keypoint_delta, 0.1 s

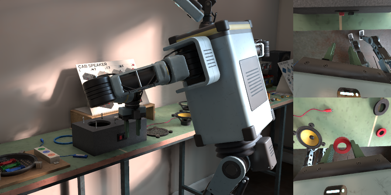R 334 392 2014, 1 100 0, 59 -1 80, 52. L -63 480 1443, 0 100 0, 88 0 47, 41. Base. Camera 576, 0 22 98, 100 0 0

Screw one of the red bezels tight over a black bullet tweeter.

R443482472518500500482500499 L488509479485500517512500483 B500500500
